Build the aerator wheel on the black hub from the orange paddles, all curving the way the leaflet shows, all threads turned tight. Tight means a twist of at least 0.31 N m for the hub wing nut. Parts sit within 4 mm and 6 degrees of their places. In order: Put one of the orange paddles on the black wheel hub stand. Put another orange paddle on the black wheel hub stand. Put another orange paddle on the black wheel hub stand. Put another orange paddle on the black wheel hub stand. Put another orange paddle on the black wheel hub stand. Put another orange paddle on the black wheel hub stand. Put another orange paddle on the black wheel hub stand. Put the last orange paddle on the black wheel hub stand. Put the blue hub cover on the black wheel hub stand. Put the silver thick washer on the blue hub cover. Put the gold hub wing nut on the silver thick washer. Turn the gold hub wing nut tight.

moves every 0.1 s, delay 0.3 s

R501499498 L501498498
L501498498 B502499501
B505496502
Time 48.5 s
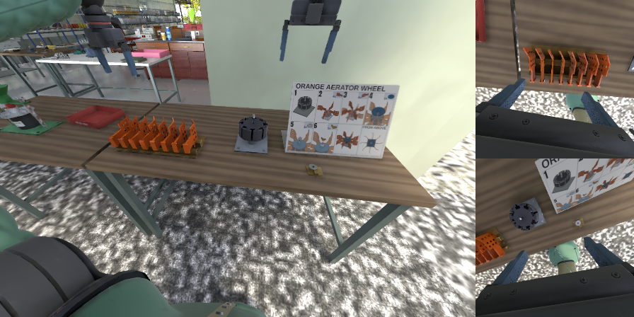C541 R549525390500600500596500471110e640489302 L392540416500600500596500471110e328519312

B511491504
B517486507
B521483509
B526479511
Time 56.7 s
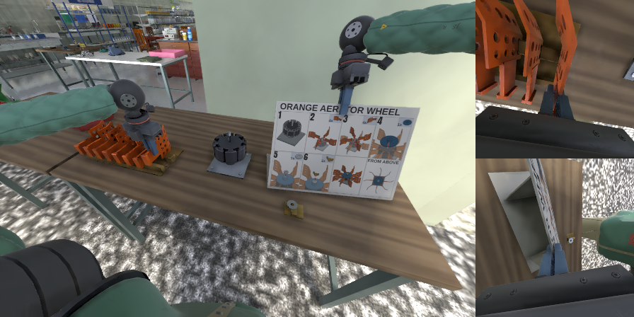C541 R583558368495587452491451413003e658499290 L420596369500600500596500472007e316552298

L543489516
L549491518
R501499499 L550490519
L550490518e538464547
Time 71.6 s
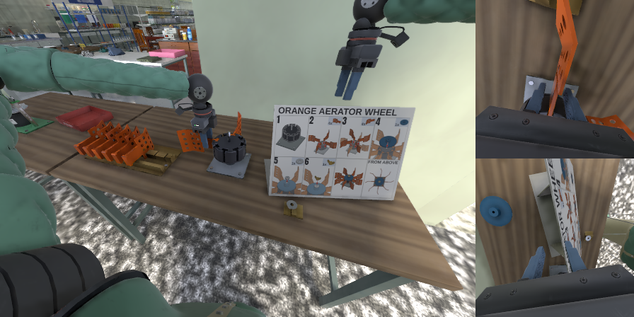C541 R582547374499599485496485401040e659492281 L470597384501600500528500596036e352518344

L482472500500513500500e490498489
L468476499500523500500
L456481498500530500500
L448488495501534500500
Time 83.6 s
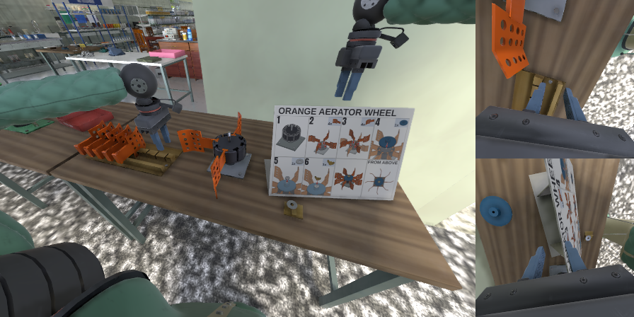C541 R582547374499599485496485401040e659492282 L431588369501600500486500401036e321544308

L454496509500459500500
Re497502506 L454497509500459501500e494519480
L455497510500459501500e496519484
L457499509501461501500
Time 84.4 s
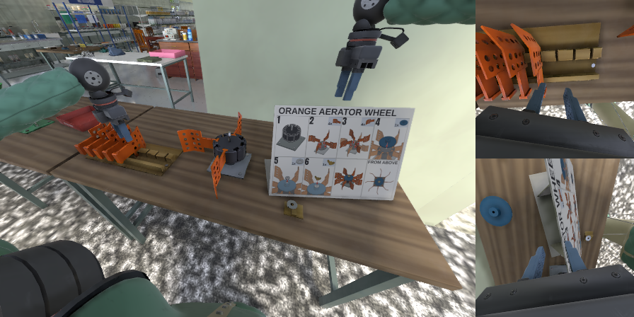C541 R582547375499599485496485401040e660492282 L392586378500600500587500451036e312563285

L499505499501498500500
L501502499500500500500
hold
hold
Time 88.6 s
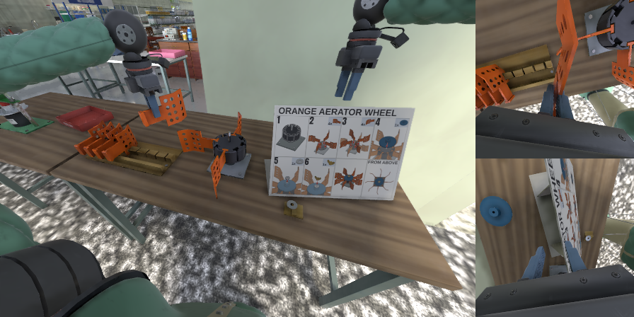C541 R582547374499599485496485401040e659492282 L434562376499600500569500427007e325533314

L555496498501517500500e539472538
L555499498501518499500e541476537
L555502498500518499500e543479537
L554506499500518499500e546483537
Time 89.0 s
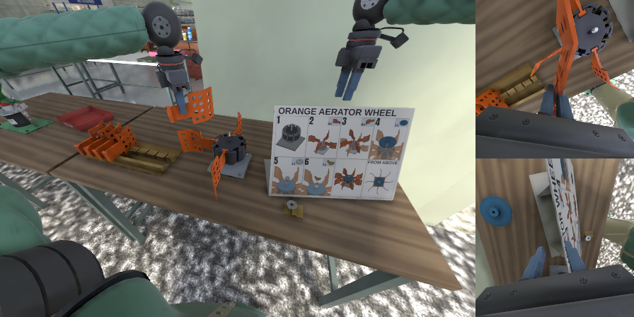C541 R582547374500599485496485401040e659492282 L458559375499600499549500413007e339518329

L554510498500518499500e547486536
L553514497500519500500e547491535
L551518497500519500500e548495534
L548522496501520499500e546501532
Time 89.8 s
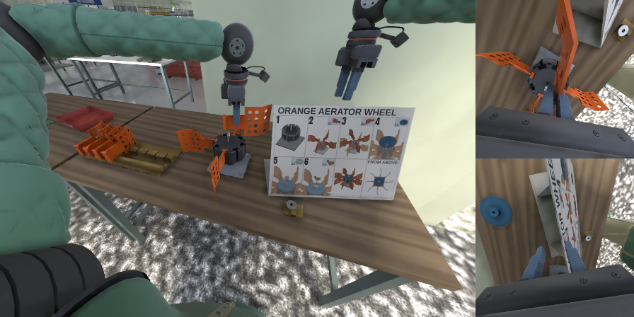C541 R581547374499599485496485401040e658492281 L501570373500600500495500400007e375505357

L512514496500508500500e516508511
L508510497500505499500
L505508497500504499500
L503506498500503500500
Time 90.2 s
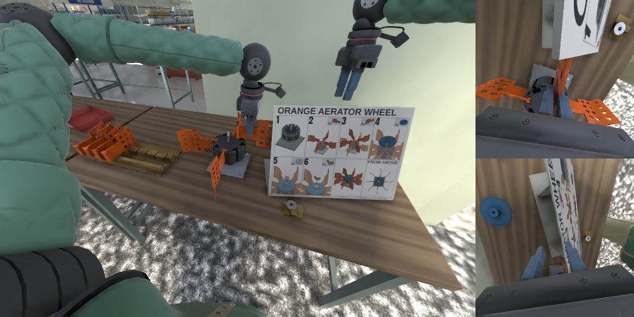C541 R581547374499599485496485401040e658492281 L511578372500600499478499403007e386507364

L502505498
L501503498
L500501499
L500501499
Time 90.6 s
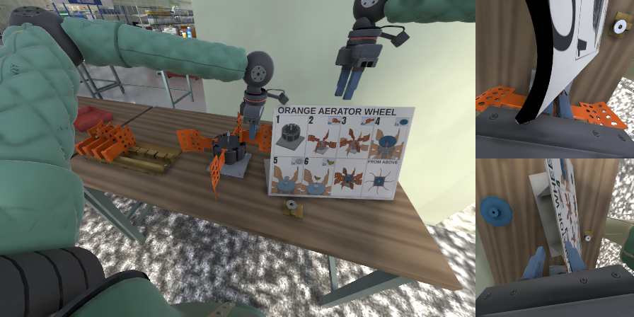C541 R581547374499599485496485401040e658491281 L514582371500600499472499404007e389509366

hold
hold
hold
hold
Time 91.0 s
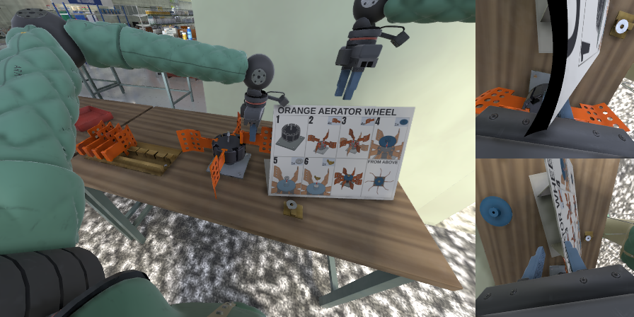C541 R581547374499599485496485401040e658491281 L514583371500600499472499404007e389509366

hold
L499499499
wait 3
L499499499501501500500
L498500499
L499502499
L500504499
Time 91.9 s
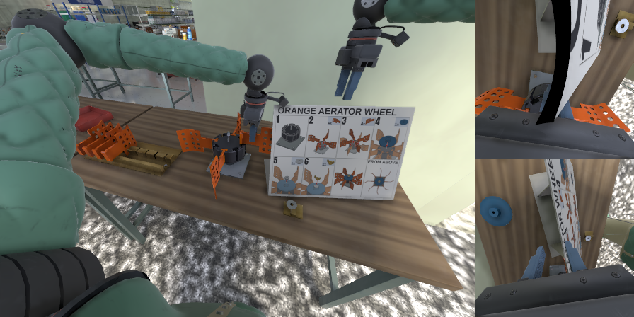C541 R581547374499599485496485401040e658491281 L514584371500600499472499404007e389509366

L500506499
L500506499
L499503499
hold
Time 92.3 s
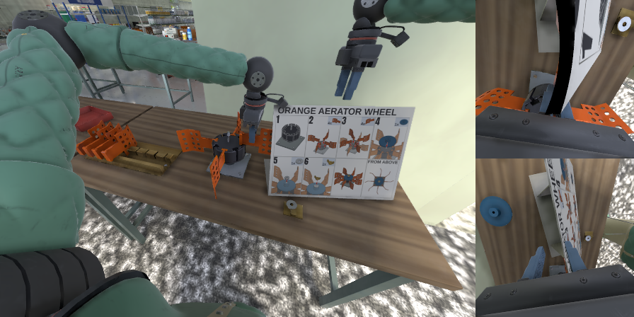C541 R581547374499599485496485401040e658491281 L513585371500600500471500404007e389510367

hold
L500503499
L500508499
L500514499e505507505
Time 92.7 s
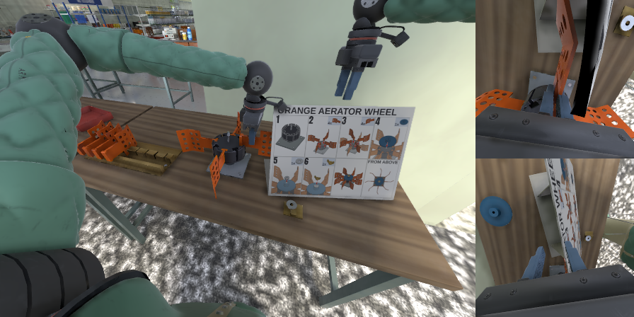C541 R581547374499599485496485401040e658491281 L513587371500600500471500404007e389511367

L500517499e504507505
L500515499
L499511499
L499508499
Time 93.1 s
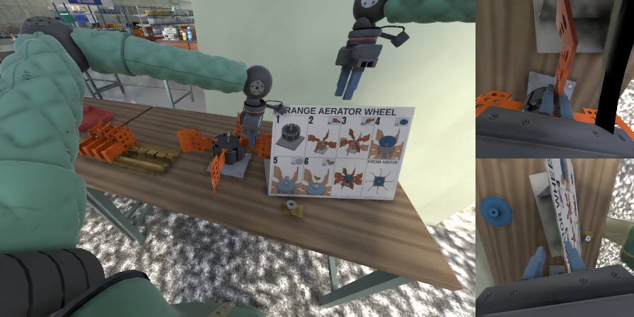C541 R581547374499599485496485401040e658492281 L513591371500600500471500404007e390513368

L500506499501500500529
hold
hold
hold
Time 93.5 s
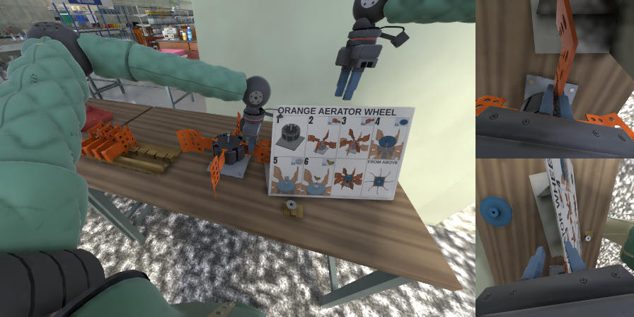C541 R581547374499599485496485401040e658492281 L513597371500600500471500404007e390515369

L499498499
L499493499
L500486499
L500476499
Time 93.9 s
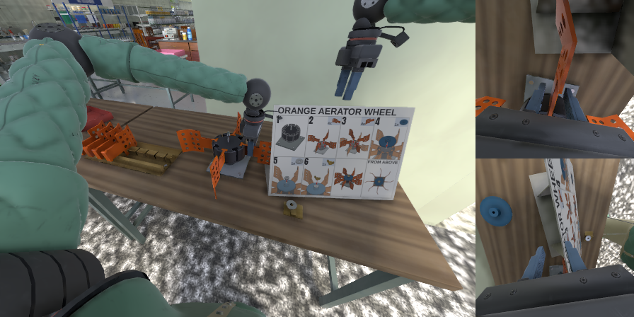C541 R581547374499599485496485401040e658492281 L513598371500600501471501404036e391515369

L497470500500499500500e498490496
L489469504500496500500e490490492
L480474508500492500500e481494489
L466476511500487500500e470500484
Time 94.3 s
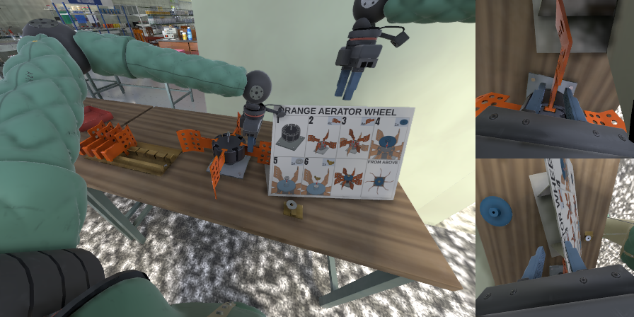C541 R581547374499599485496485401040e658492281 L513591371500600501472501404036e390513368

L456478512500484500500e460502479
L450483510500483500500e458507477
L447487509500482500500e457511475
L446491507500482500500e457514473
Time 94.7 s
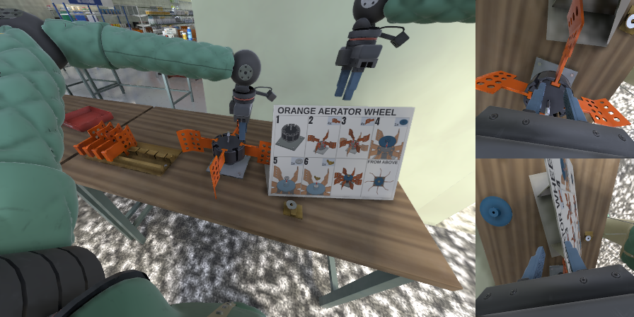C541 R581547374499599485496485401040e658492281 L503580375500600501485501401036e380509362

L446494505500482500500e458515471
L446498503500483501500e461519472
L445500502500483501500e461521470
L447503500500483501500e464523470
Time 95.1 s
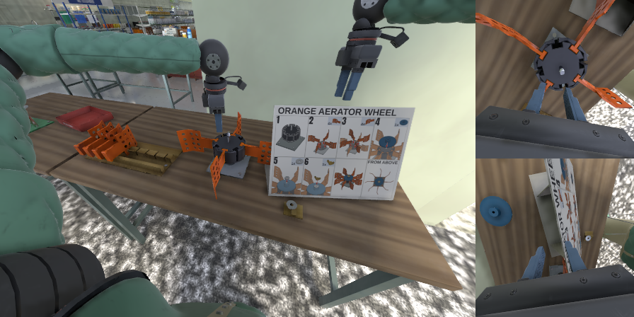C541 R581547374499599485496485401040e659492281 L481576379501600501511501401036e361513350

L446504499500483500500e465525467
L447504499500484500500e467525466
L446504499500483501500
L446505499500483501500
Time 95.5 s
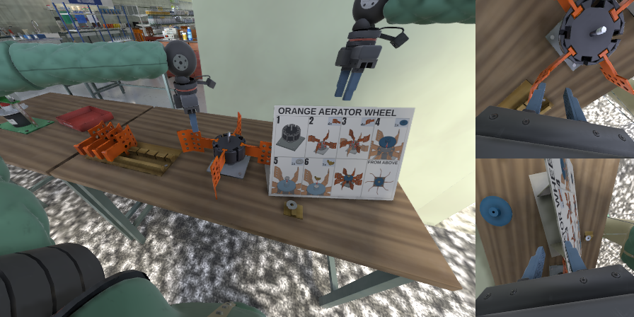C541 R582547374499599485496485401040e659492282 L458577380500600501536501407036e342522335

L447504500500483501500
L447504500500483501500
L446504501500483500500
L446503501500484500500
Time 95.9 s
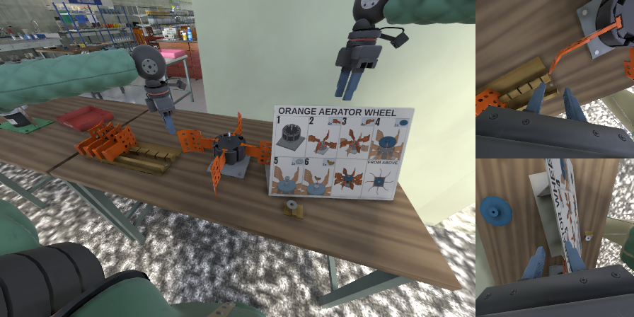C541 R582547374499599485496485401040e659492282 L435580381500600500558500418036e328535319

L447502501500484501500
L448503501500483501500
L447504501500483501500
L447504500500483501500e492523472
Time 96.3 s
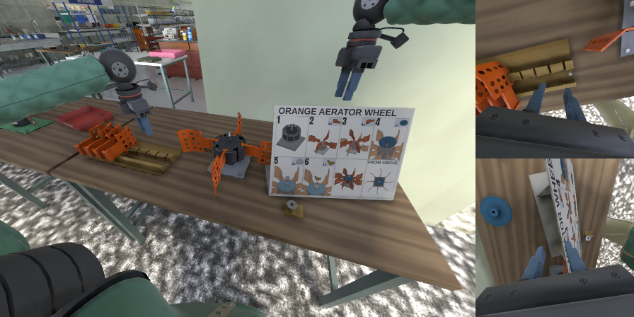C541 R582547374499599485496485401040e660492282 L412582382500600500576500435036e318548303

L448505500501484501500e494524475
L454506500500486500500
L460508499500487500500
L473509498500491501500
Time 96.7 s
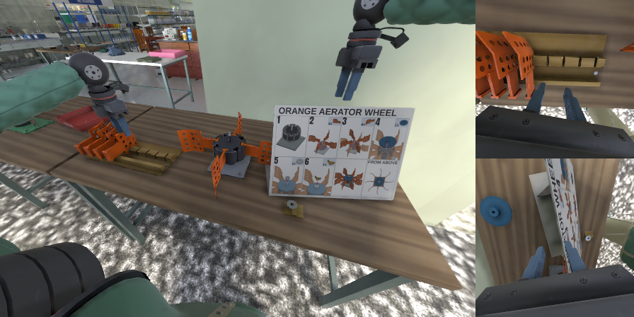C541 R582547375499599485496485401040e660492282 L389584382500600500590500456036e313558289

L485509498500495501500
L494508499
L498506499
L500502499
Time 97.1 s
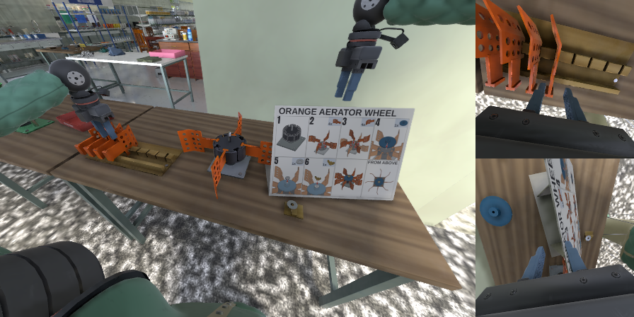C541 R582547375500599485496485401040e660492282 L375588383500600500595500470036e311566279

hold
hold
hold
hold
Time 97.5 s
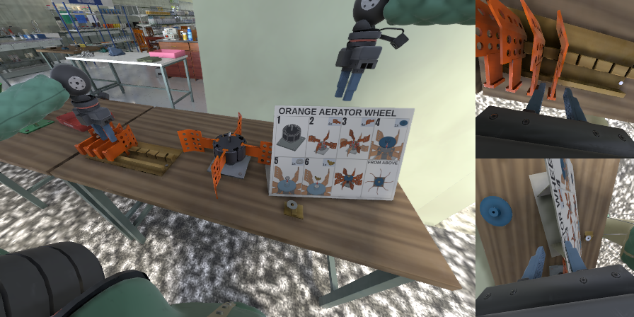C541 R582547375499599485496485401040e660492282 L373591383500600500596500472036e311567277

L502498499
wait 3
L501502499
L501507499
L501515499501499500500e500503500
L501521499e500503499
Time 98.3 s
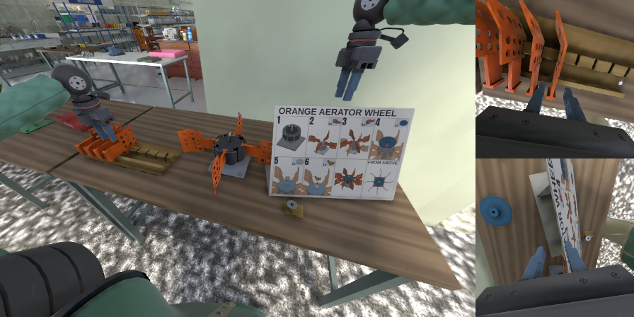C541 R582547375499599485496485401040e660492282 L373591383500600500596500472036e311567278

L500521499e500502499
L501518499
L501513498
L501508498
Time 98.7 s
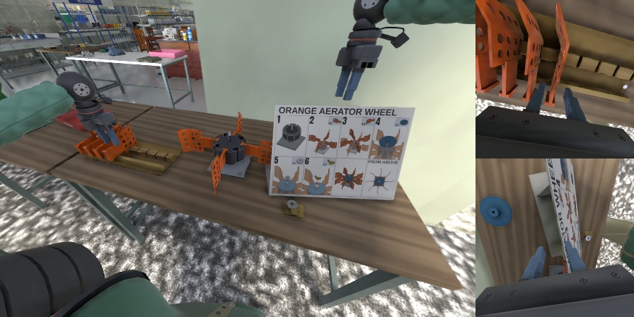C541 R582547375499599485496485401040e660492282 L373597383500600500596501473036e311568276

L500503499
hold
hold
L501498498500500500464
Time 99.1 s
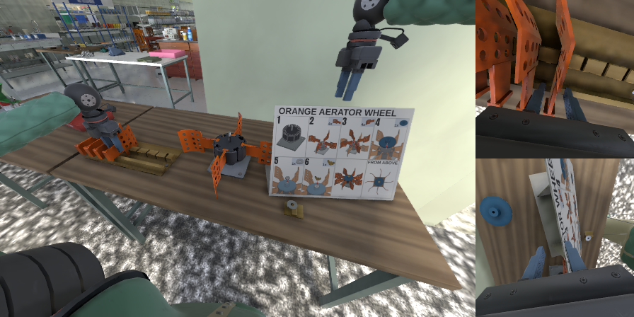C541 R582547375499599485496485401040e660492282 L374604383500600500596501473036e311569275

hold
hold
hold
hold
hold
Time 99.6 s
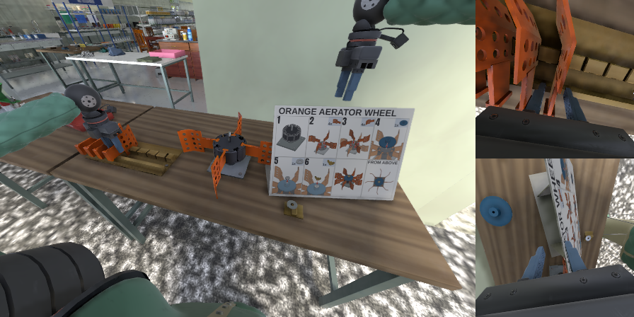C541 R582547375499599485496485401040e660492282 L373605383500600500596500473036e311569275

L501497499
L501492499
L500484499
L500474499
L502466499
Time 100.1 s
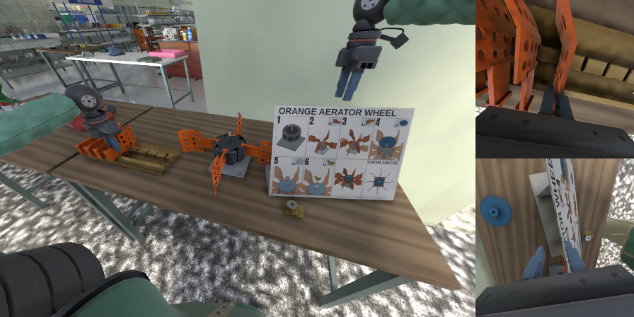C541 R582547375499599485496485401040e660492282 L374604383500600500596500473007e311569275

L506469499500499500500e502493514
L512476501500498500500
L525482502500495500500
L538482504500492500500
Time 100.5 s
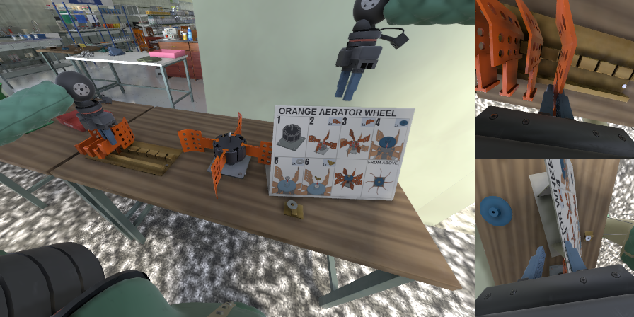C541 R582547375499599485496485401040e660492282 L374594383500600501596500473007e311568277

L547484505500491500500
L551484505500490499500
L553484505500489499500
L553484505501489500500
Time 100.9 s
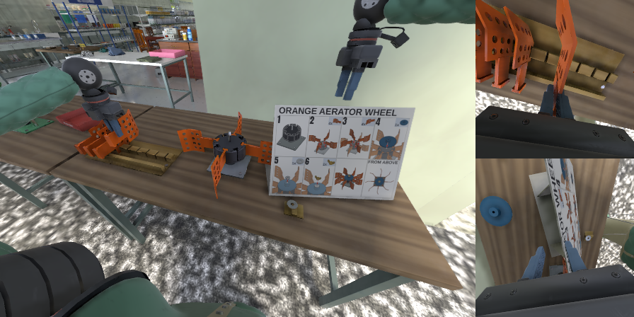C541 R582547375500599485496485401040e660492282 L386586384499600500598501481007e312562284

L554484506501489500500e519465543
L553484506500489500500e521464543
L554483506500489499500e524462542
L554486505500489499500
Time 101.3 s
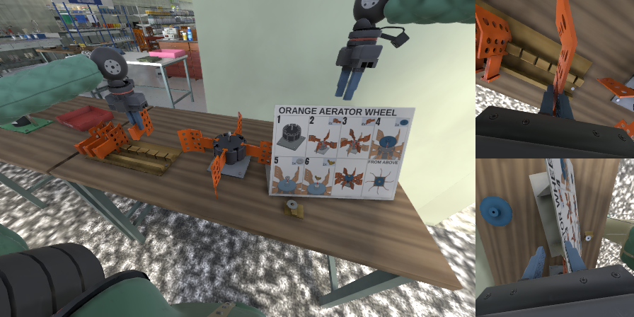C541 R582547375500599485496485401040e660492282 L408580387499600500600501497007e317550300

L554486505501489500500
L555489505501489500500
L555492505500489500500e534469541
L555494507500489499500e539469541
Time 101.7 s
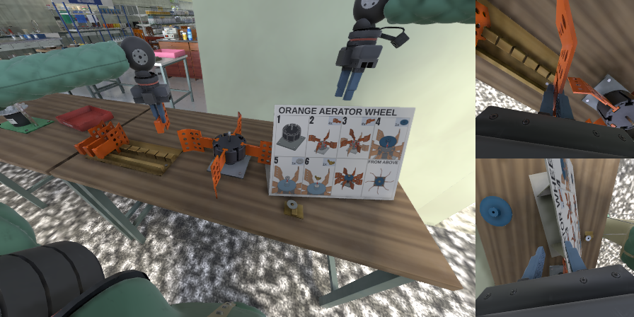C541 R582547374499599485496485401040e659492282 L430575389500600500599500514007e326535316

L555498507501489499500e540473539
L553501508501489500500e542479539
L549503508500490500500e541482536
L545506508500491500500e540484533
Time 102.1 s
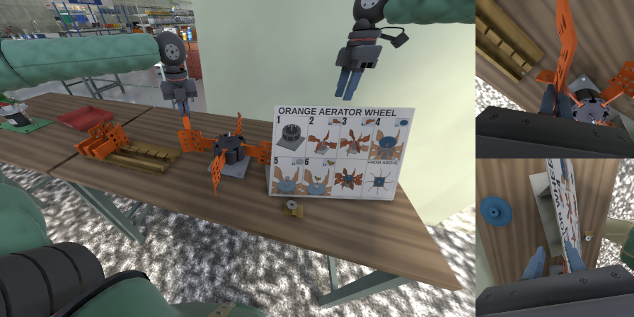C541 R582547374500599485496485401040e659492281 L453573392500600500596500530007e340522332

L535508506501493499500e532490525
L526507505501494499500
L518508503501496500500
L513508502500497500500
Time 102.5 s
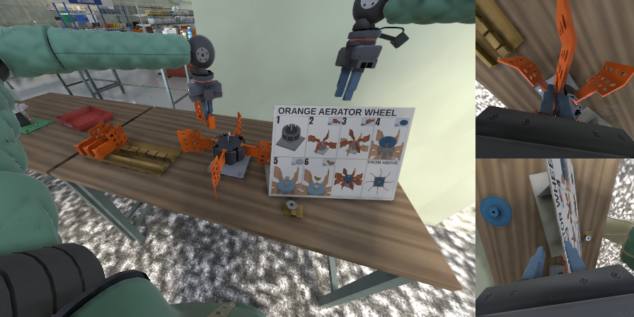C541 R582547374499599485496485401040e659492281 L473576396499600500590501543007e356514346

L507507501
L503506500
L501506499
L500504498
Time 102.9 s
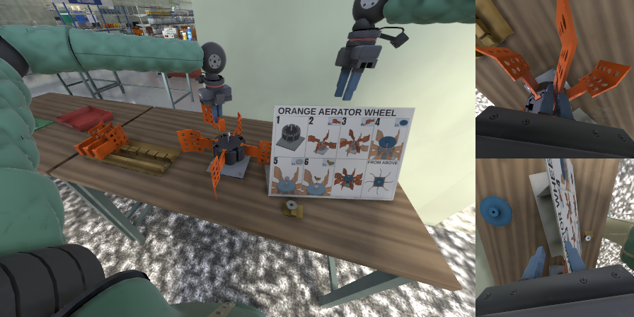C541 R581547374500599485496485401040e659492281 L480580398500600500588500548007e363512351

L500502499
L501501499
L501500499
L501500499
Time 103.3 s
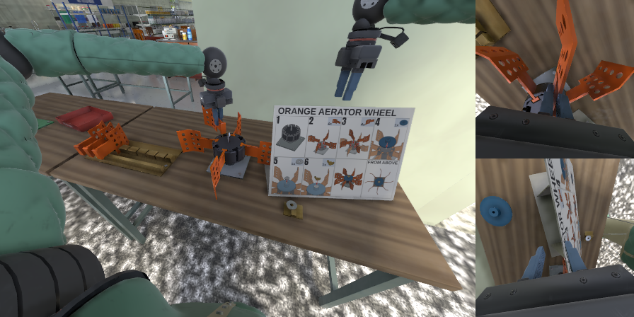C541 R581547374500599485496485401040e659492281 L481583398500600500588500548007e363514352

L500499499
hold
hold
hold
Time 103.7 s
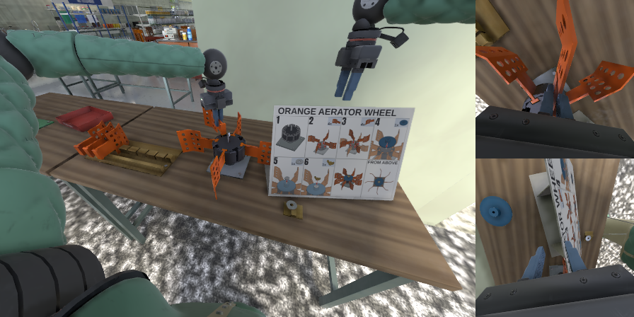C541 R581547374499599485496485401040e659492281 L481584398500600500588500548007e364514353

L501499498
L501501498501500500500
L500503498
L500504498
L500505498
L501505499
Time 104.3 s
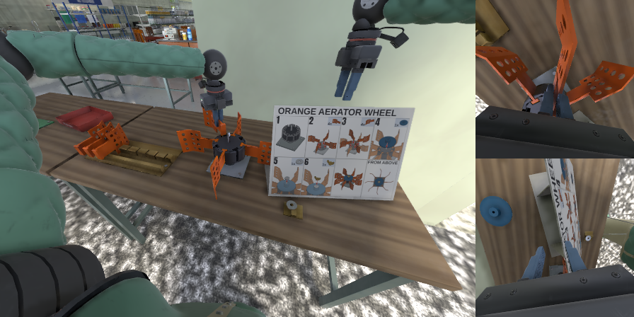C541 R581547374499599485496485401040e659492281 L481584398500600500588500548007e363514353

L500503499
hold
hold
hold
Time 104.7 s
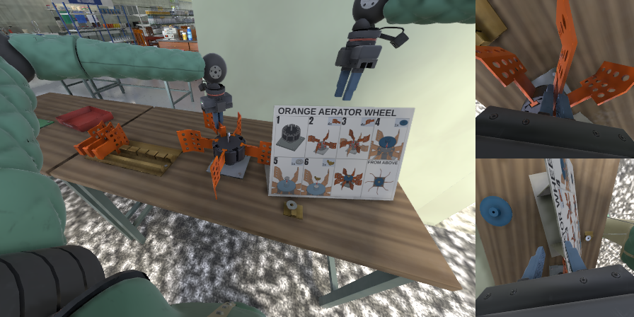C541 R581547374499599485496485401040e659492281 L481587398500600501588499548007e363516353

hold
L500499498
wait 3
L500503499
L500508499e507501505
L500513498
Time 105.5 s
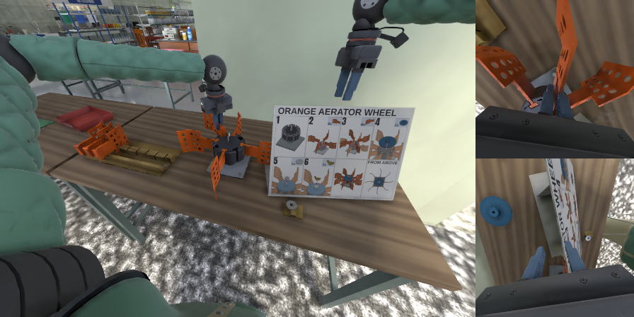C541 R581547374499599485496485401040e659492281 L480587397500600501588499548007e363516353

L500515498
L500515498
L500513498
L500508498
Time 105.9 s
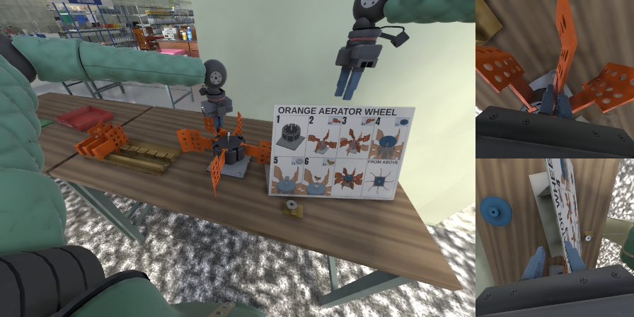C541 R581547374499599485496485401040e659492281 L480591398500600501588499548007e363516353

L500505498500500501529
L500502498
hold
hold
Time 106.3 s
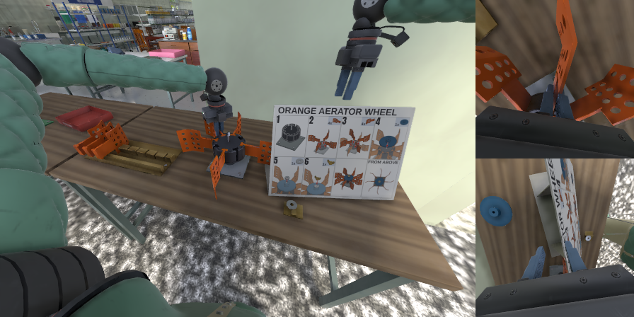C541 R581547374499599485496485401040e659491281 L480597397500600501587500548007e364519354

L501498499
L501492499
L501485499
L500474498e504491500
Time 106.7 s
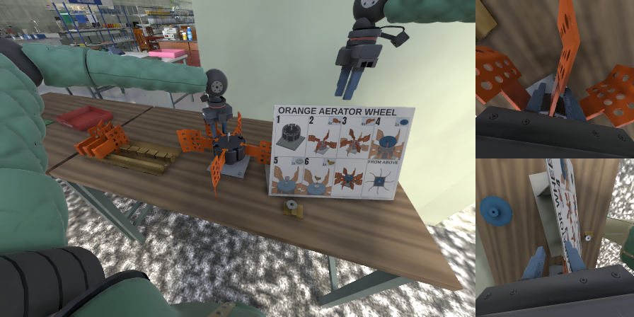C541 R581547374499599485496485401040e659492281 L480597397499600500587500548036e364519355

L498466497500501500500e501488497
L491465495500503500500e495491493
L482472492500505500500e487499489
L469478489500508500500e476506482
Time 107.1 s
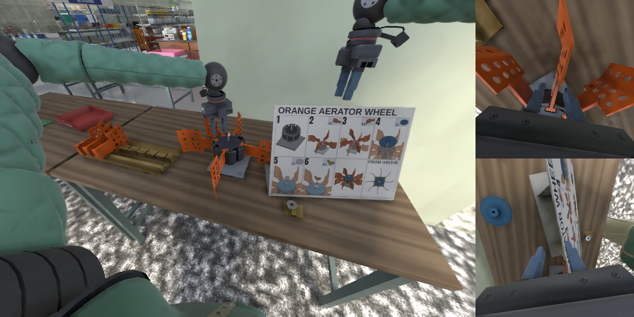C541 R581547374499599485496485401040e659492281 L480590397499600500588500548036e364517353

L457483487500511500500e468512475
L450489488500511500500e464517471
L446494489500511500500e463521468
L445498492500511500500e466523468
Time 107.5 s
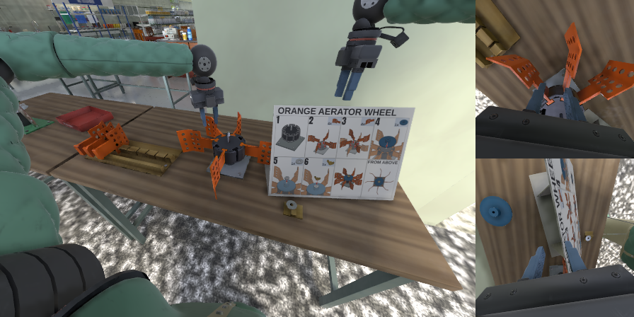C541 R581547374499599485496485401040e659492281 L470580394500600501592500540036e356515347

L447501493500510501500
L446502495500510501500
L446503496500510501500
L445503496500509500500
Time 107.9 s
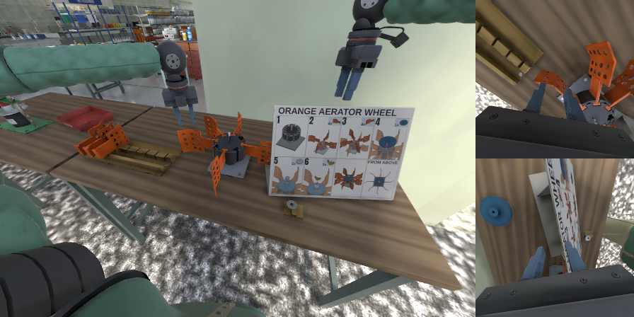C541 R582547374500599485496485401040e659492282 L448578391500600501597499524036e339524332

L446503496500509500500
L445503496500509501500
L445502497500510501500
L446502496500510501500
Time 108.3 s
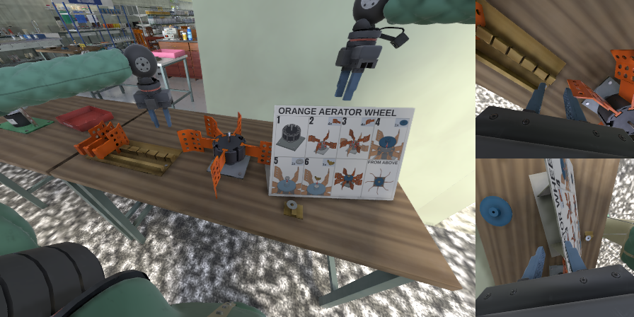C541 R582547374499599485496485401040e659492281 L425580389501600501599499511036e326537316

L447502496500509501500
L447503495500509500500
L446502495500510500500e492524471
L445503494500510501500e493525473
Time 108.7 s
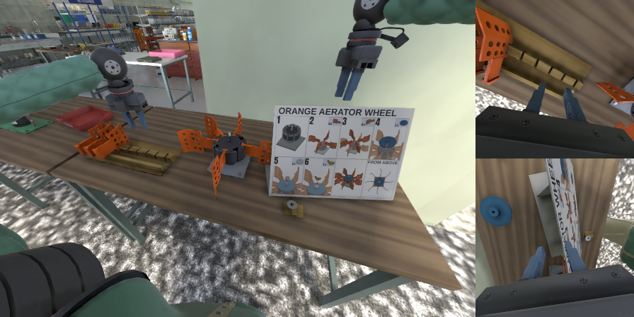C541 R582547374499599485496485401040e660492282 L401582388500600501600500496036e317550300

L447504495500510501500e495522477
L452506495500509501500e496517479
L458509496500507501500e497515482
L472509497500505501500
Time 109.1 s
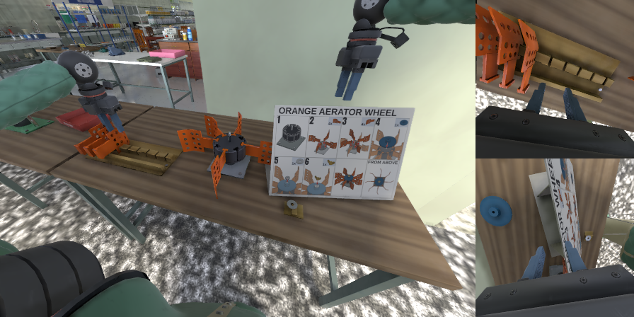C541 R582547375499599485496485401040e660492282 L381583387501600501599499484036e313561286

L484509498500503500500
L494508499
L499506499
hold
